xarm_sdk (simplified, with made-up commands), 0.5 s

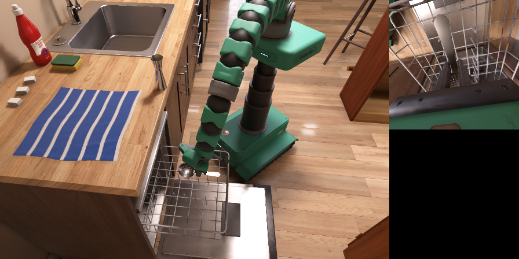R 656 236 591, 9 -11 -99, 71 71 -1, 17. Camera 1003 668 1477, -40 -53 -75, -79 62 -1
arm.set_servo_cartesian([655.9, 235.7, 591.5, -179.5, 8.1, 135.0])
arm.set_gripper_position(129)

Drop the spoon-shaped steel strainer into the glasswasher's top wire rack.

arm.set_servo_cartesian([663.9, 243.9, 550.8, -180.1, 8.3, 135.0])
arm.set_gripper_position(2)
